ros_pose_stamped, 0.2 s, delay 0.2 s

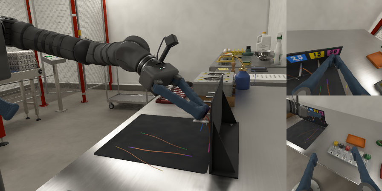R 494 -332 193, 74 18 -65, 37 -92 17, 124. L 821 -111 133, 73 -47 -50, -55 -84 0, 0. Camera 805 -610 299, -22 95 -25, 98 21 -5
right_pose: {position: {x: 0.4945, y: -0.3323, z: 0.1926}, orientation: {x: -0.884, y: -0.205, z: -0.420, w: 0.003}}
right_gripper: {position: 0.1240}
left_pose: {position: {x: 0.8211, y: -0.1108, z: 0.1333}, orientation: {x: 0.829, y: -0.248, z: 0.480, w: 0.141}}
left_gripper: {position: 0.0000}

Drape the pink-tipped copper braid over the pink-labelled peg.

left_pose: {position: {x: 0.8213, y: -0.1109, z: 0.1333}, orientation: {x: 0.829, y: -0.249, z: 0.480, w: 0.140}}
left_gripper: {position: 0.0139}
